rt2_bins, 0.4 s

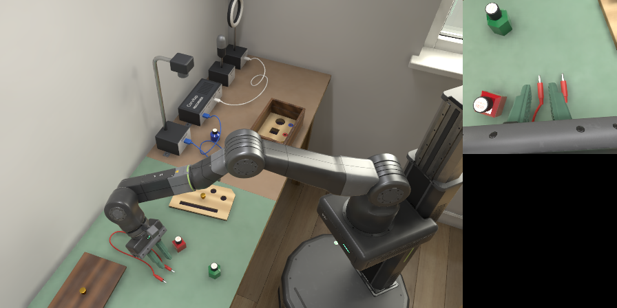R 718 -105 48, -31 43 -85, 82 57 0, 24. Base. Camera 756 493 1133, -26 -62 -74, -92 39 0

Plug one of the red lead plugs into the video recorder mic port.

0 128 128 111 128 127 128 200 128 128 128
